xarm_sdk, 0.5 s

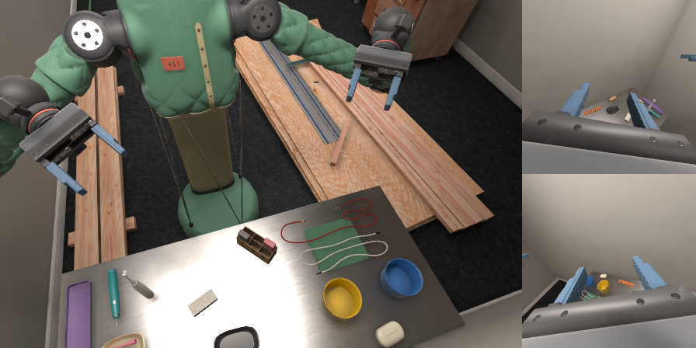R 617 -202 636, 80 57 -19, 55 -82 -15, 80. L 594 329 636, 75 -63 -21, -65 -75 -7, 66. Camera 980 -30 1063, -53 17 -83, 30 95 1
right.set_servo_cartesian([617.0, -201.9, 636.0, -142.6, -76.1, -2.5])
right.set_gripper_position(618)
left.set_servo_cartesian([594.0, 328.7, 635.8, -160.3, -77.2, -60.3])
left.set_gripper_position(512)

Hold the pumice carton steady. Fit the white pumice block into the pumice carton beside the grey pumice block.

right.set_servo_cartesian([634.5, -162.2, 534.2, -162.8, -71.3, 19.0])
left.set_servo_cartesian([616.7, 256.9, 532.5, -165.8, -68.9, -60.8])
